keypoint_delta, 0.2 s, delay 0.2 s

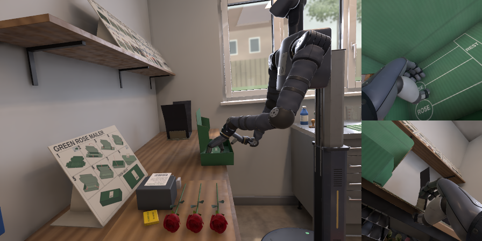R 293 376 1565, -92 37 13, -37 -93 5, 48, tips 15 16 124, 21 78 125, 4 79 125, -12 79 121, -28 81 109. L 169 376 1170, 1 100 4, 99 -1 -15, 30, tips 15 -24 124, 21 -70 125, 4 -69 125, -13 -70 122, -27 -72 109. Base. Camera 393, -1 13 99, 100 8 0

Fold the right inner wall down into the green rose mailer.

R492474501508512496499507498t500500500i500500500m500501500r500500500l500500500 L499513499515498498499502501t500500500i501500500m501485505r500500500l500500500 B500500500
